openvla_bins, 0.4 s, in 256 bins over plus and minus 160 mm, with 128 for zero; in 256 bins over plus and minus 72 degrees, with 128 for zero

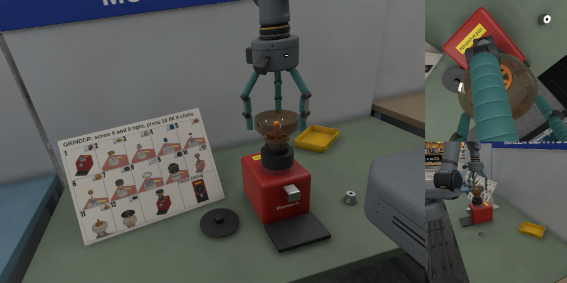R 158 -46 663, 12 89 45, 96 -22 16, 123. Base. Camera 542, -12 -89 -44

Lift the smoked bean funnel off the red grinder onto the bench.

128 128 128 128 128 128 190 128 128 128
